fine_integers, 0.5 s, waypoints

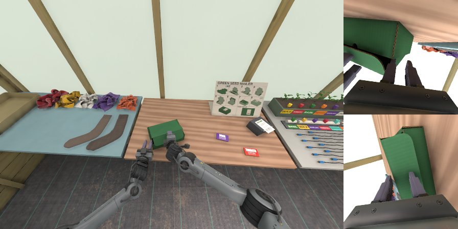R 667 43 125, 82 17 -55, -54 -11 -83, 43. L 630 184 91, 98 -2 -18, 2 100 -1, 26. Base. Camera 240 5 801, 68 4 -74, 6 -100 0
66658,4331,12463,-17511,14381,-7648,4289,62974,18362,9099,77,17519,-284,2592,0,0,0

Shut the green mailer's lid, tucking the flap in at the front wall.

64472,4246,14626,-18904,13366,-6582,8293,62539,18374,8138,192,17794,-180,2582,0,-9,0
